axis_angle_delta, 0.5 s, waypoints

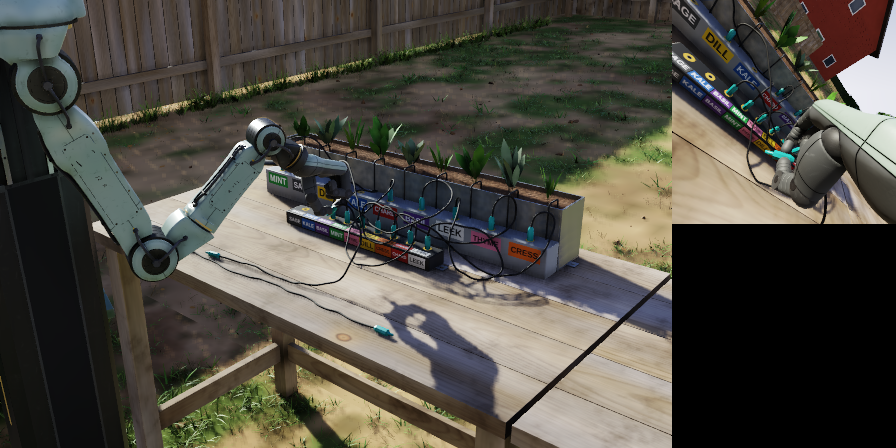R 293 535 122, 27 13 -95, 6 99 15, 0, tips 22 41 128, 25 66 131, 8 54 76, -14 51 68. Base. Camera 1410 -623 760, -64 66 -38, 73 69 -3

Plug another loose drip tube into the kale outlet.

position: -12.3 6.8 0.7; rotation: 0.20 -0.54 0.81 48.1; gripper: 0.1; thumb: 0.5 2.1 -1.1; index: 0.5 -2.0 -1.4; middle: 0.0 -0.1 0.0; ring: 0.0 -0.1 0.0
base: 0.0 0.0 0.0
